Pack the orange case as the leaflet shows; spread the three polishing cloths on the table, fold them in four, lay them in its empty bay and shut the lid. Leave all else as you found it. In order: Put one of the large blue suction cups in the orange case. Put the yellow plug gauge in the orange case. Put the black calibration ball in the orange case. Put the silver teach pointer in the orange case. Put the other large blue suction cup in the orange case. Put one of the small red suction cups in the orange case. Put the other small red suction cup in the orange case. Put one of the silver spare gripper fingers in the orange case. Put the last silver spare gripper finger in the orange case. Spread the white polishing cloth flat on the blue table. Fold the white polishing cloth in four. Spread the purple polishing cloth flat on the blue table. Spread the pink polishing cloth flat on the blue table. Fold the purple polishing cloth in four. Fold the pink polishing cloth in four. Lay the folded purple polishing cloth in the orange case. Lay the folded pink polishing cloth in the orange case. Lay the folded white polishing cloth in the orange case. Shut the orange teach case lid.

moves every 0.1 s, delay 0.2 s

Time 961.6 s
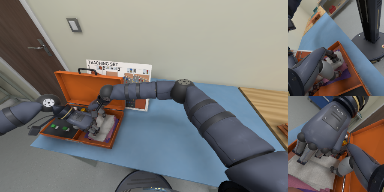C546 R432626330500600500402500519036t515521625i524573626m506572625r490541564l478540558e535567319 L428626305500600500401500516036t515479625i524428626m506428625r490460566l478460558e361565248 E497546

Ll501501501
hold
L500499500e500505500
R502497501 L502497501
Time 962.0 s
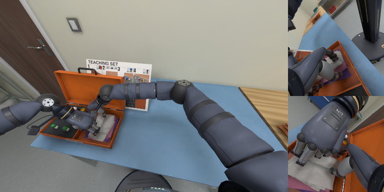C546 R432626330500600500402500520044t515517624i524576625m506576625r490540566l479539560e535568319 L428626305500600500401500516043t515482625i524424626m506424625r490460566l479461559e361565248 E497546

R504494502499501500500t500502500i500499500e505505501 L504494502499500500500t500499500i500501500m500501500
R507490501t500501500m500499500 L507490502
R511490499t500504500i500496500m500496500 L510489500t500496500i500504500m500504500
R514487498t500504500i500498500m500498500l500500499 L514488498t500495499i500503499m500502499
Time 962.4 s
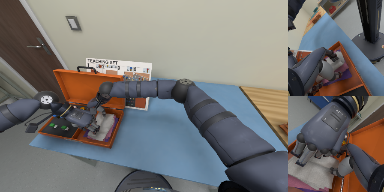C546 R433622330500600500402500520043t515518624i524576625m506576625r490540566l479539560e536567319 L429622305500600500401500516043t515482625i524424626m506424625r490460566l479461560e361564249 E497546

R516487497t500503500i500497500m500497500 L516488497t500497500i500504500m500503500
R518489497t500501500i500499500m500499500 L519490496t500498500i500502500
R520492497t500505499i500497499m500497499r500500499 L520492496t501495499i500503499m500503499r500500498l500500498
R518496497t500503500i500496500m500497500r500500501 L518495497t500496500i500505500m500505500r500500501l500499500
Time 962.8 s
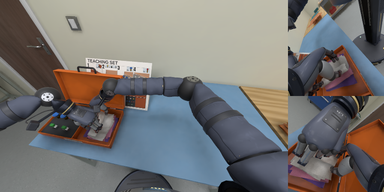C546 R439617329500600500402500520036t515522624i524573625m506573625r490540566l479539559e542565321 L435617305500600500401500516035t515478624i524428625m506427625r490460566l479461560e362564251 E497546

R515498497t500504500i500495500m500496500l500500501 L514497498t500496500r500500501l500500501
R508499498t500503500m500496500r500500501 L508499499m500504501r500500501l500500501
Rt500502500i500499500m500499500 Lt500498500m500501500
Rt501507498i500497499m500497499r500500498l501501498 Lt500492499i500504499m500504499r500500498l500500498
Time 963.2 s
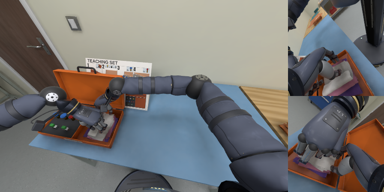C546 R446615328500600500402500520028t515525624i524568625m506569625r490540566l478539560e549564322 L441615304500600500401500516026t515474624i524433625m506432625r490460566l479461560e363565255 E497546

Rt500501500i500499500m500499500r500500499l501500500 Lt500499500i500502500m500502500r500500499l501500500
Rt500502500i500498500l500500499 Lt500498499i500502499m500503499
R498500500501499501500t500499500i500501500 L499501499t500501500i500499500m500500499l500500501
R496501499501499502500t500496500i500504500m500503500l500500501 L497501499501500501500t500504500i500497500m500497500
